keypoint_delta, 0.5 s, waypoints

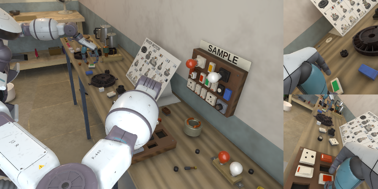R 1 607 752, -1 100 0, -10 0 99, 11, tips 21 36 153, 23 81 155, 9 55 93. L -349 624 1412, 0 100 0, -99 0 -11, 34, tips 21 -20 153, 21 -96 155, 9 -54 93. Camera 686, 2 54 84, 100 -4 0

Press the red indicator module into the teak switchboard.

R499500500483499512519499492t500502501i500496500m499500500 L500500500495499500504499501t500500500i500500500m500500499
